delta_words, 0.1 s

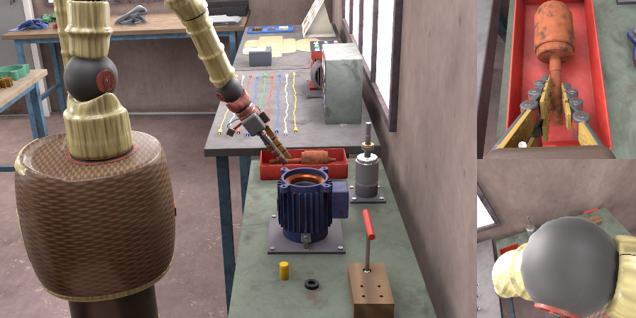R 99 746 1767, 56 83 -3, -6 0 -100, 14. Base. Camera 796, -2 39 92, 100 5 0

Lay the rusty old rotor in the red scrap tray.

R right 1 down 3 near 2 tipaway 0 open 22 B500500500
